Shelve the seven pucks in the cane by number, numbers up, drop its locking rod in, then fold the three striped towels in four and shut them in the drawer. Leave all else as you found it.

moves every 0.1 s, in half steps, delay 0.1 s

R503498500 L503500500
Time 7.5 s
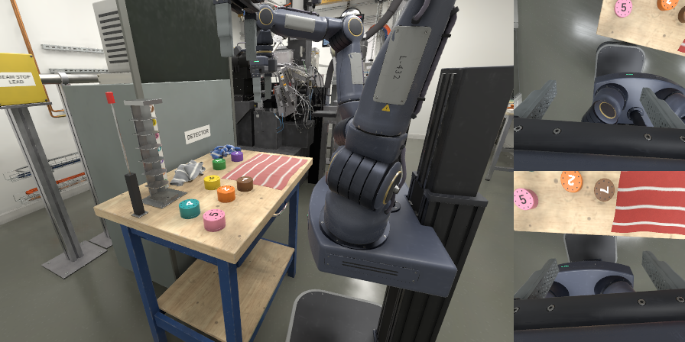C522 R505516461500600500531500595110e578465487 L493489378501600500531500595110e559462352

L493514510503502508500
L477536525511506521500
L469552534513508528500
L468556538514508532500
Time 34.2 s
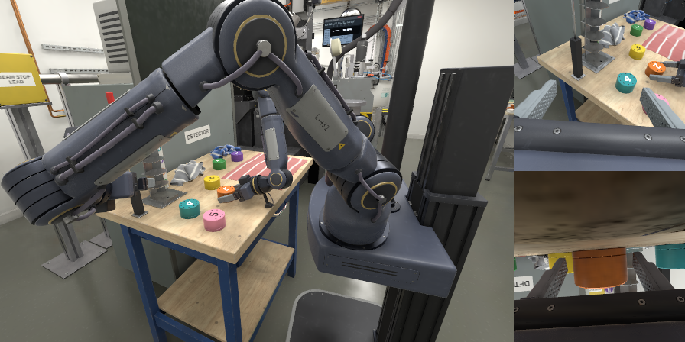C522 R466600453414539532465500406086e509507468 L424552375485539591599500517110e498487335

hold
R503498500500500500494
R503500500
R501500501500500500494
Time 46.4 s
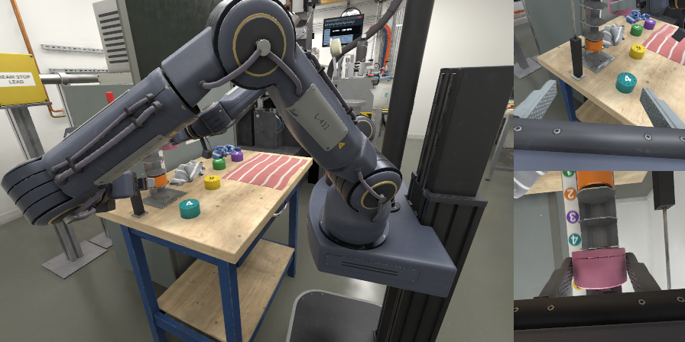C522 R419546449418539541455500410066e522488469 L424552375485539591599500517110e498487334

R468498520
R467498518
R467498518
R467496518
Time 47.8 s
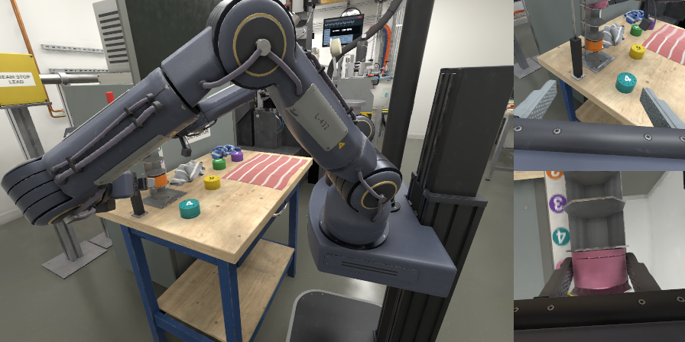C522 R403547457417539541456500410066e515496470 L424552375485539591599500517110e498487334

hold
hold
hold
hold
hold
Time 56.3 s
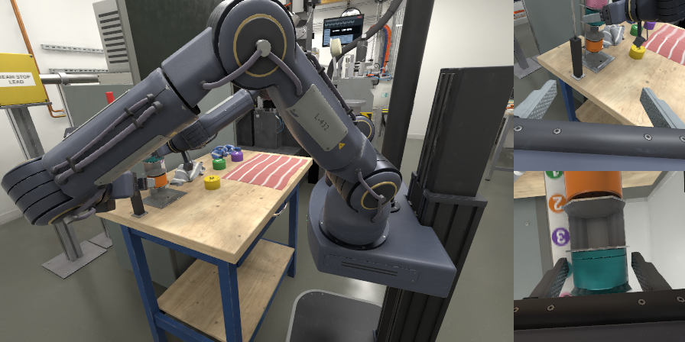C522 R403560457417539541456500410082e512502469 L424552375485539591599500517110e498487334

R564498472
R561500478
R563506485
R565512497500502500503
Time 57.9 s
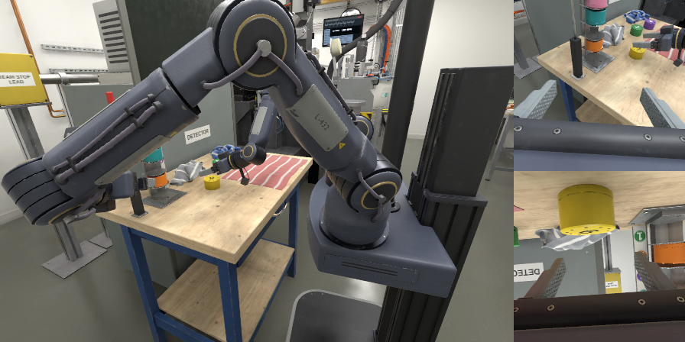C522 R448585479417539540456500410090e522494486 L424552375485539591599500517110e498487334

R507544507
R503542503
R501540501e476532494
R501538501500500500505
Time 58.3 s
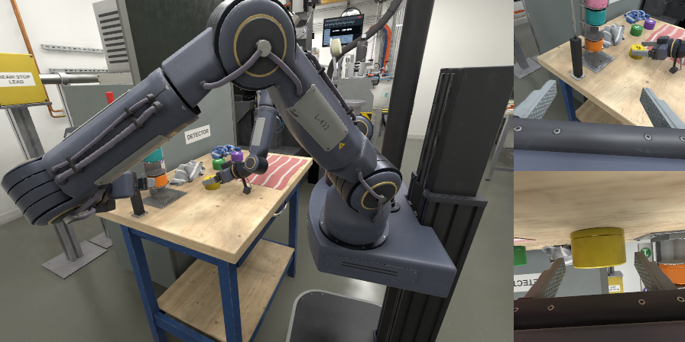C522 R449595480417539541456500410094e516502488 L424552375485539591599500517110e498487334

R503524500500500500497
hold
hold
R503498500500498500507
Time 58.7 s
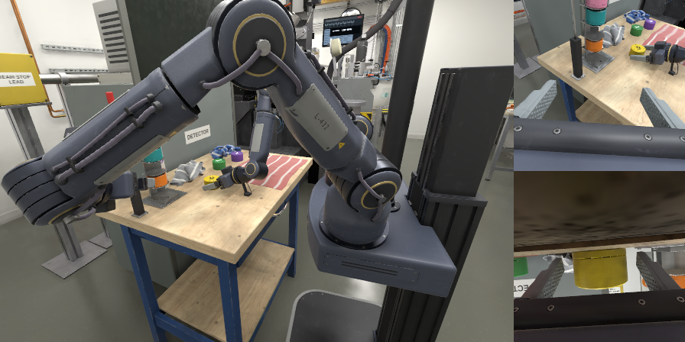C522 R449600481418539541456500410092e513507487 L424552375485539591599500517110e498487334

L501498501
R501498501500500500500
hold
hold
hold
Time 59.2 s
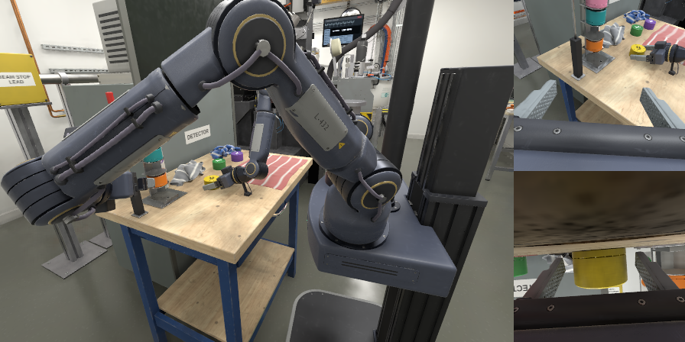C522 R449600480417539541456500410092e513506487 L423552375485539591599500517110e498487334

R503498500500500500494
hold
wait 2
R503500503500500500494
hold
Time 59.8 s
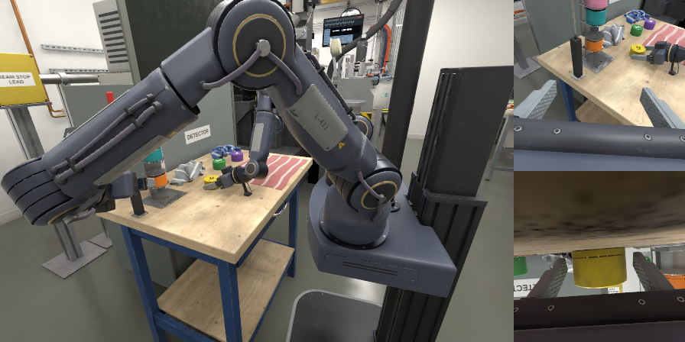C522 R449600480417539540456500410080e513506487 L423552375485539591599500517110e498487334

R501500501500500500494
hold
R501498501500500500494
hold
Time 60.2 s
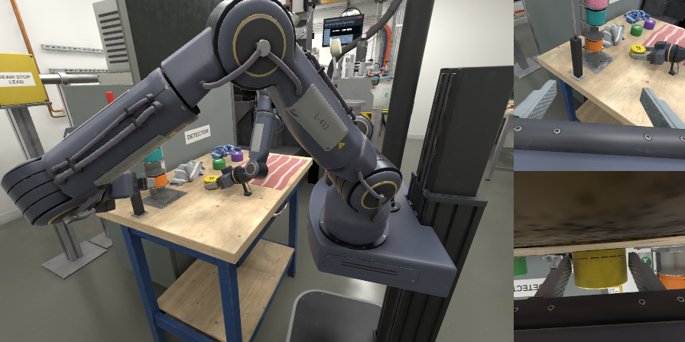C522 R449600480417539541456500410068e513506487 L423552375485539591599500517110e498487334

R503498500500500500494
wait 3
R501498501500500500494
hold
hold
R501470501
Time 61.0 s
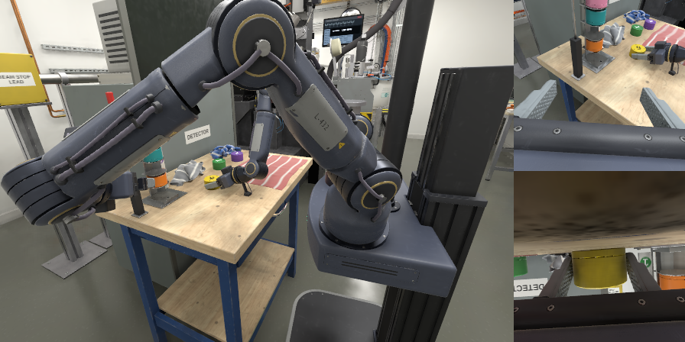C522 R449600480418539541456501410066e514506487 L423552375485539591599500517110e498487334

R500440500
R498426496
R494426489
R486426477
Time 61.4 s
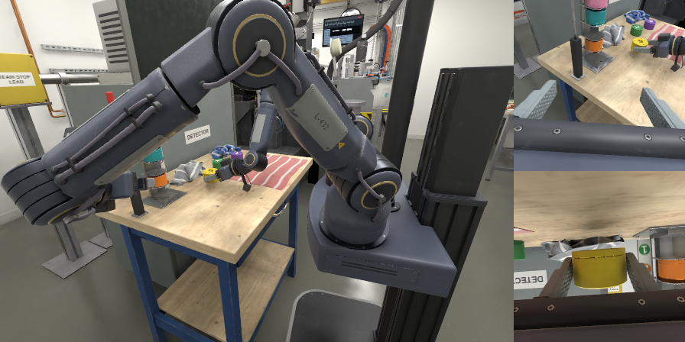C522 R448588480418540541456501410066e521495487 L424552375485539591599500517110e498487334

R480428465
R477426457e524462468
R477426454
R475426450
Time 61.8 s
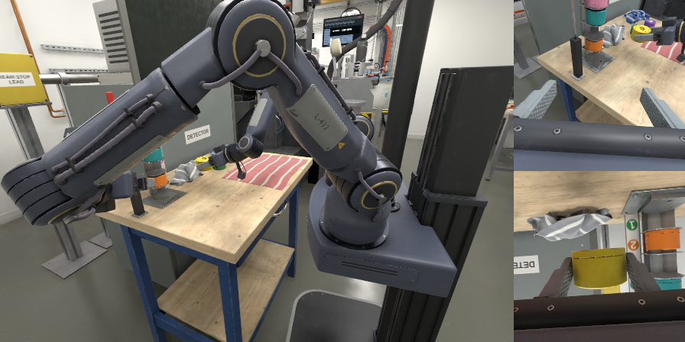C522 R444574473418540541456501410066e525488483 L423552375485539591599500517110e498487334

R477428451
R475428450
R475426450500500503500
R475426450
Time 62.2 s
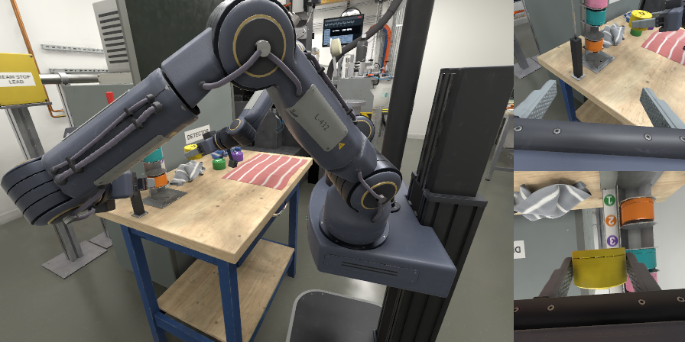C522 R437557461418539541456501410066e530482476 L423552375485539591599500517110e498487334

R475426450
R475426453
R474432457
R466444472
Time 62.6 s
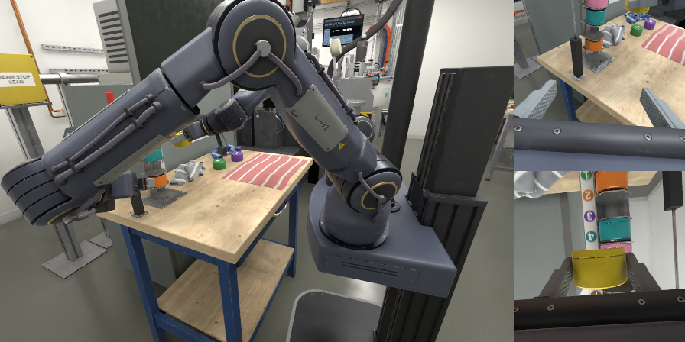C522 R432543451418539541456500410066e531480472 L423552375485539591599500517110e498487335

R457462491
R452480508
R456492519
R463498523
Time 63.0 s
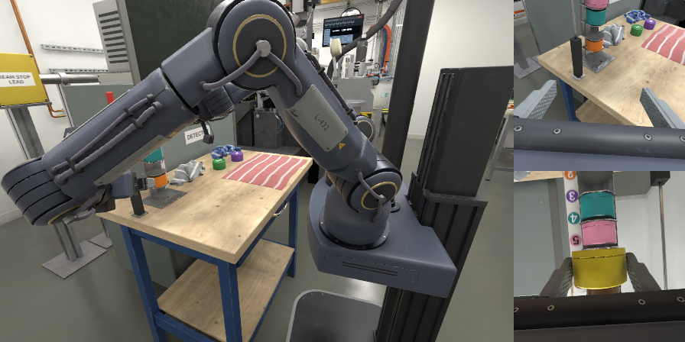C522 R422534448418539541456500410066e528482469 L423552375485539591599500517110e498487335

R466496523
R467498518
R467498518
R467498518
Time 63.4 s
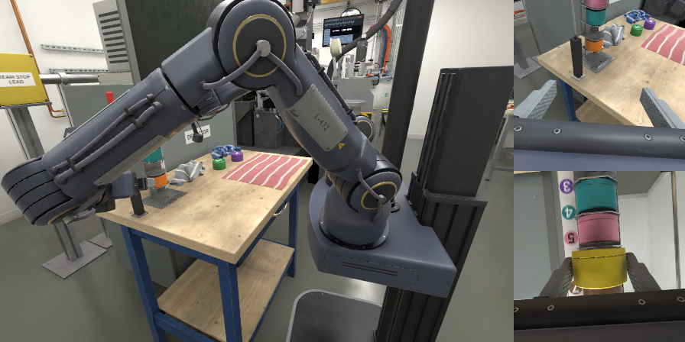C522 R414534452417539541456500410066e524486469 L423552375485539591599500517110e498487334

R467498521
R468498520
R474498517
R481500512
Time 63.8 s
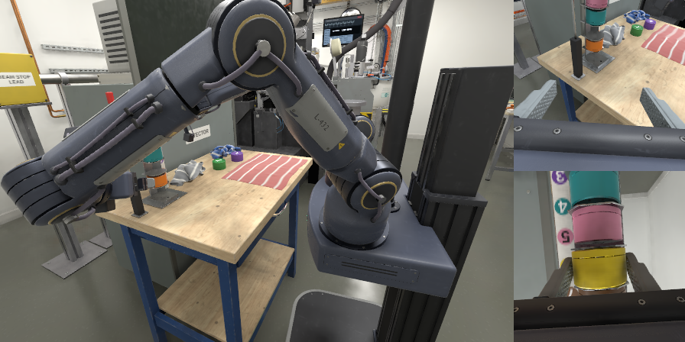C522 R406535456417539541456500410066e520490469 L423552375485539591599500517110e498487334

R488502508
R496502504
hold
hold
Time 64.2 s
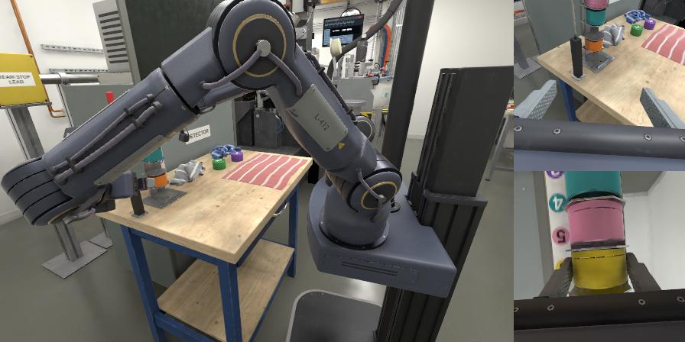C522 R402535457417539541456500410066e518492469 L423552375485539591599500517110e498487334

R503500503500500500516
hold
hold
hold
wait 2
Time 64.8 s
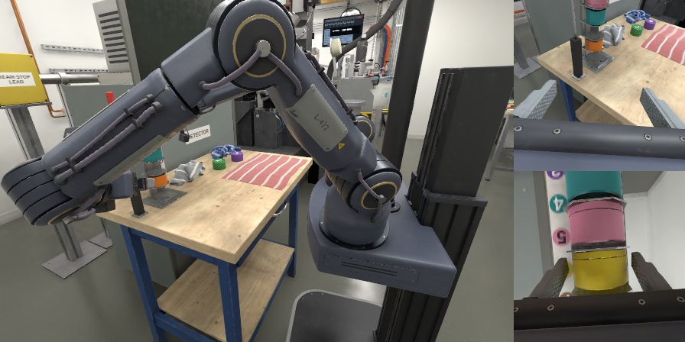C522 R402535458417539541456500410082e518492469 L423552375485539591599500517110e498487334

hold
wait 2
R526498489
R551498477
R563496473
